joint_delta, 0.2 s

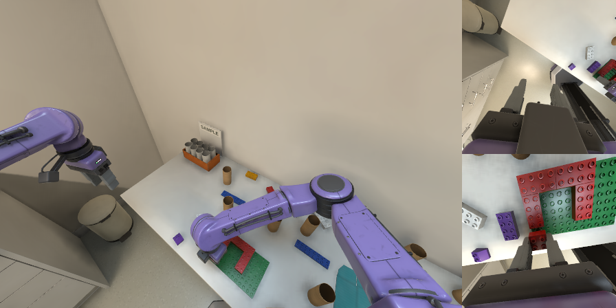R joints 82 9 72 108 -78 -89 -13, 314 57 57, 0 0 -100, -62 -78 0, 30. L joints 151 70 36 106 -35 -110 46, 458 387 306, 0 0 -100, -27 -96 0, 51. Torso joints 796. Base. Camera 133 -2 717, 74 -2 -68, -3 -100 0

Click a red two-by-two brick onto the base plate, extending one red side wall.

R477497486481471516483490 B500500500
